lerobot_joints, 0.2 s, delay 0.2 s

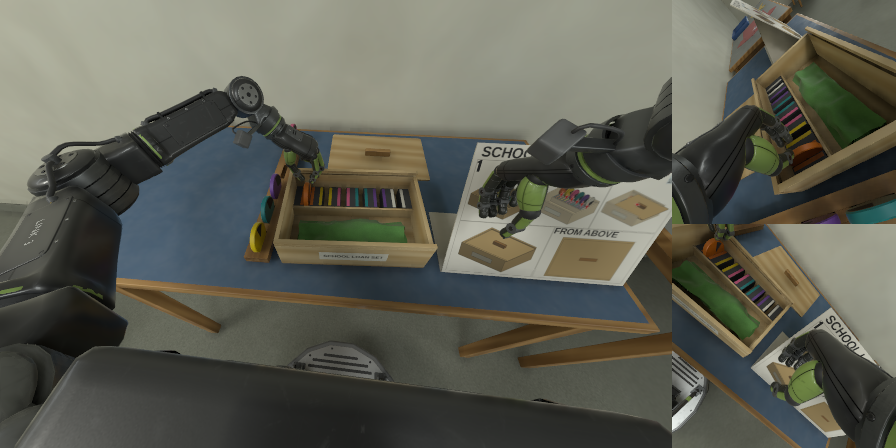R joints 97 69 -68 134 91 -94 53, 345 -231 227, -21 -6 -98, 95 20 -22, 34, tips 15 23 124, 21 71 125, 4 71 125, -13 72 122, -28 74 109. L joints 80 39 -77 77 111 -71 -54, 536 136 112, 1 -2 -100, -6 100 -2, 10, tips 15 -36 123, 23 -61 125, 6 -61 124, -10 -43 56, -22 -42 51. Torso joints 361. Base. Camera 95 8 521, 59 6 -81, 11 -99 0
{"right_j1.pos": 97.1, "right_j2.pos": 68.6, "right_j3.pos": -68.5, "right_j4.pos": 133.7, "right_j5.pos": 91.4, "right_j6.pos": -94.2, "right_j7.pos": 52.8, "right_grip.pos": 35, "right_thumb_x.pos": 15.2, "right_thumb_y.pos": 22.7, "right_thumb_z.pos": 124.3, "right_index_x.pos": 20.8, "right_index_y.pos": 70.9, "right_index_z.pos": 125.1, "right_middle_x.pos": 4.4, "right_middle_y.pos": 71.5, "right_middle_z.pos": 124.9, "right_ring_x.pos": -12.6, "right_ring_y.pos": 71.8, "right_ring_z.pos": 121.7, "right_little_x.pos": -28.0, "right_little_y.pos": 74.3, "right_little_z.pos": 109.2, "left_j1.pos": 80.5, "left_j2.pos": 39.1, "left_j3.pos": -76.6, "left_j4.pos": 77.2, "left_j5.pos": 110.8, "left_j6.pos": -71.0, "left_j7.pos": -53.6, "left_grip.pos": 10, "left_thumb_x.pos": 15.3, "left_thumb_y.pos": -36.0, "left_thumb_z.pos": 122.9, "left_index_x.pos": 23.1, "left_index_y.pos": -60.6, "left_index_z.pos": 124.7, "left_middle_x.pos": 5.6, "left_middle_y.pos": -61.0, "left_middle_z.pos": 124.4, "left_ring_x.pos": -10.1, "left_ring_y.pos": -42.6, "left_ring_z.pos": 55.9, "left_little_x.pos": -21.9, "left_little_y.pos": -41.8, "left_little_z.pos": 51.3, "t1.pos": 361.4, "forward.pos": 0.0, "left.pos": 0.0, "turn_left.pos": 0.0}

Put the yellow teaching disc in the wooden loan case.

{"right_j1.pos": 97.7, "right_j2.pos": 68.4, "right_j3.pos": -68.5, "right_j4.pos": 133.5, "right_j5.pos": 91.9, "right_j6.pos": -94.5, "right_j7.pos": 52.8, "right_grip.pos": 35, "right_thumb_x.pos": 15.3, "right_thumb_y.pos": 22.3, "right_thumb_z.pos": 124.3, "right_index_x.pos": 20.9, "right_index_y.pos": 70.4, "right_index_z.pos": 125.2, "right_middle_x.pos": 4.3, "right_middle_y.pos": 71.3, "right_middle_z.pos": 124.8, "right_ring_x.pos": -12.6, "right_ring_y.pos": 72.2, "right_ring_z.pos": 121.8, "right_little_x.pos": -27.9, "right_little_y.pos": 74.2, "right_little_z.pos": 109.2, "left_j1.pos": 85.3, "left_j2.pos": 50.4, "left_j3.pos": -76.3, "left_j4.pos": 91.3, "left_j5.pos": 114.8, "left_j6.pos": -74.1, "left_j7.pos": -48.5, "left_grip.pos": 21, "left_thumb_x.pos": 15.2, "left_thumb_y.pos": -28.9, "left_thumb_z.pos": 124.3, "left_index_x.pos": 23.5, "left_index_y.pos": -64.8, "left_index_z.pos": 125.2, "left_middle_x.pos": 6.2, "left_middle_y.pos": -65.2, "left_middle_z.pos": 124.9, "left_ring_x.pos": -10.1, "left_ring_y.pos": -40.3, "left_ring_z.pos": 61.7, "left_little_x.pos": -21.5, "left_little_y.pos": -39.5, "left_little_z.pos": 56.8, "t1.pos": 358.1, "forward.pos": 0.0, "left.pos": -0.1, "turn_left.pos": 0.0}
